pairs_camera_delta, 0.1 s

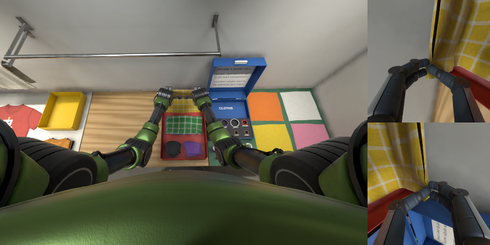R 89 -219 1012, 0 -58 81, 0 -81 -58, 0, tips 0 -5 142, 12 7 145, -12 7 145. L -100 -218 1012, 0 -58 81, 0 81 58, 0, tips 0 7 142, 12 -7 144, -12 -9 145. Base. Head 0 69. Camera 1015, 0 -36 -93

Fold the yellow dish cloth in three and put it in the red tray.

R: position x=+0 y=-8 z=+24 rotation rx=+1.4 ry=-0.3 rz=-0.2 thumb thumb_x=+0 thumb_y=+11 thumb_z=-5 index index_x=+0 index_y=-10 index_z=-4 middle middle_x=+0 middle_y=-11 middle_z=-5 | L: position x=+0 y=-7 z=+25 rotation rx=+1.4 ry=+0.0 rz=+0.0 grip=+1 thumb thumb_x=+0 thumb_y=-10 thumb_z=-5 index index_x=+0 index_y=+8 index_z=-4 middle middle_x=+0 middle_y=+11 middle_z=-5 | base forward=+0 left=+0 turn_left=+0.0 | head pan=+0.1 tilt=-0.1
